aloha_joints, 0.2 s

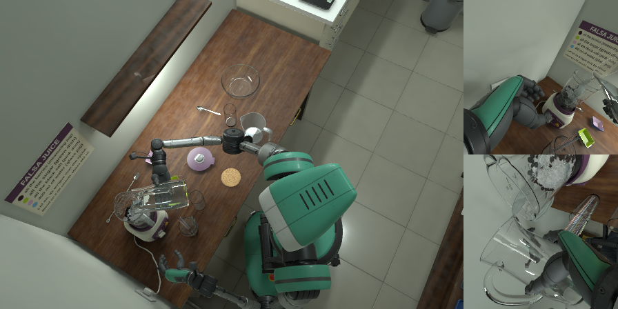R joints 61 39 -35 65 135 -90 95, 557 -146 380, -19 85 49, 6 51 -86, 96, tips 14 -14 122, 22 101 123, 2 104 125, -12 107 121, -28 106 101. L joints 24 16 -10 127 30 -74 68, 528 78 303, 29 -79 -54, -94 -34 0, 38, tips 15 -20 124, 21 -73 126, 4 -74 126, -13 -74 122, -28 -76 110. Torso joints 267. Base. Camera 237 266 1794, 1 -37 -93, -100 6 -4
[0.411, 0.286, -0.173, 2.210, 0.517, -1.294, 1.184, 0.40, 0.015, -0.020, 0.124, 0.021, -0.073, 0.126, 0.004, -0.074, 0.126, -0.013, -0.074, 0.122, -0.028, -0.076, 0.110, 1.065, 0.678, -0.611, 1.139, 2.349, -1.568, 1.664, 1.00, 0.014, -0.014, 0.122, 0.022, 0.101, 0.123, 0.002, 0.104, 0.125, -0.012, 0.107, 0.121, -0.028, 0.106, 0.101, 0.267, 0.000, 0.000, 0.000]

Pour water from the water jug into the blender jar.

[0.408, 0.287, -0.171, 2.215, 0.518, -1.294, 1.184, 0.40, 0.015, -0.020, 0.124, 0.021, -0.073, 0.126, 0.004, -0.074, 0.125, -0.012, -0.074, 0.121, -0.028, -0.076, 0.110, 1.064, 0.683, -0.611, 1.152, 2.353, -1.563, 1.681, 0.90, 0.019, 0.056, 0.114, 0.020, 0.051, 0.117, 0.005, 0.065, 0.120, -0.012, 0.096, 0.124, -0.028, 0.104, 0.102, 0.268, 0.000, 0.000, 0.000]
